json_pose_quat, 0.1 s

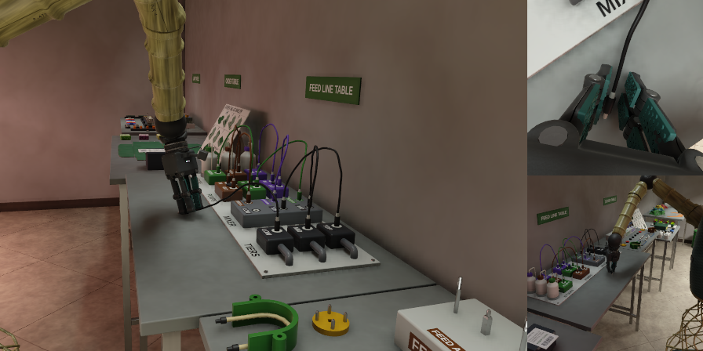R 670 -227 33, 13 -29 -95, -90 -44 1, 21. Camera 215 -1279 378, 53 82 -22, 84 -54 4
{"arm": {"position": [0.670, -0.227, 0.033], "rotation": [0.088, 0.838, -0.522, 0.132], "gripper": 0.021}}

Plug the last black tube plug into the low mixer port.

{"arm": {"position": [0.671, -0.229, 0.028], "rotation": [0.087, 0.838, -0.522, 0.132]}}
